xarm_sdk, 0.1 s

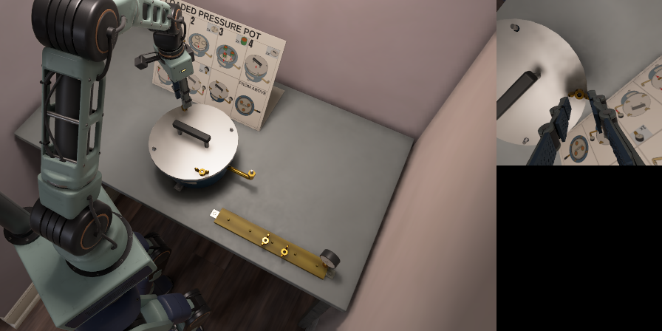R 417 263 175, 0 -1 -100, 8 100 -1, 32. Camera 124 -408 1072, 30 37 -88, 78 -62 0
arm.set_servo_cartesian([417.3, 262.9, 175.3, -179.6, 0.0, 175.5])
arm.set_gripper_position(197)

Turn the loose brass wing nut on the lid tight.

arm.set_servo_cartesian([431.2, 256.2, 173.8, -179.6, 0.0, 175.5])
arm.set_gripper_position(0)
